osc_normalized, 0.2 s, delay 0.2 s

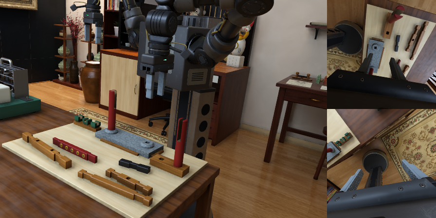R 358 -219 1096, 1 0 -100, -1 -100 0, 110. L 406 361 994, 0 -1 -100, 95 31 0, 48. Camera 922 1043 1209, -60 -74 -30, -79 61 9

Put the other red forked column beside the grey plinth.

[0.000, 0.000, 0.000, 0.000, 0.000, 0.000, -1.00, -0.038, 0.235, -0.027, 0.002, 0.002, 0.006, 0.13]
